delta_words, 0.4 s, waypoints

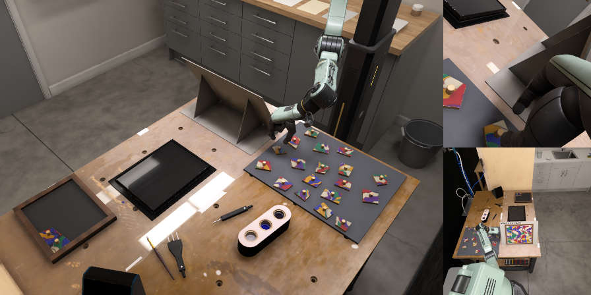R 227 948 1038, -1 100 -1, -88 0 47, 17, tips 19 31 149, 20 81 150, 8 53 89, -13 48 79. Base. Camera 1027, 0 69 72, 100 0 0

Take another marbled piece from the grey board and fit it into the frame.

R down 14 away 2 tipaway 0 open 1t500500500i500500500m500500500r500500500 B500500500
